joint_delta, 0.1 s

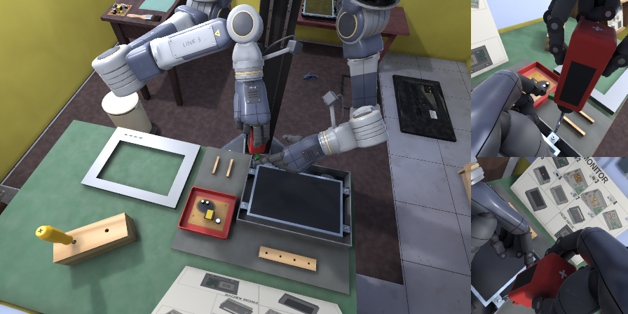R joints 31 89 -67 123 65 -100 73, 400 -56 1104, 0 3 -100, 98 19 1, 35, tips 15 21 124, 24 71 125, 7 71 125, -10 43 55, -22 42 51. L joints 33 36 -48 104 74 -86 18, 398 -6 1026, -46 -54 -70, -76 65 0, 72, tips 15 13 123, 15 -105 124, 6 -44 75, -10 -40 66, -21 -39 60. Torso joints 601. Base. Camera 760 -86 1576, -52 -3 -86, -8 100 1

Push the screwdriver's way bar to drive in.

R500501501499501499500485t505540484i497479493m499479492r500500500l500500500 L507483494525489495511500t500500500i500499500m499500500r500500499l501500500 B500500500
